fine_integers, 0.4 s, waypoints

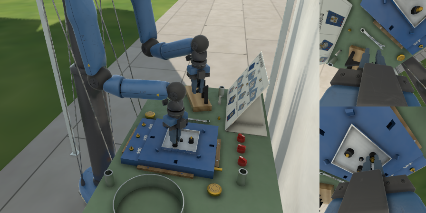R 431 -182 78, 0 0 -100, -48 -88 0, 12. L 440 80 181, 1 0 -100, -79 -61 0, 21. Base. Camera 735 -1004 768, -35 78 -52, 91 40 -1
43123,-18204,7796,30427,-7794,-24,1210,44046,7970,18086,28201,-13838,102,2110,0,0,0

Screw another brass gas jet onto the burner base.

43138,-18211,7772,23450,-20903,-33,0,44053,7962,18083,28201,-13839,100,2110,11,12,2
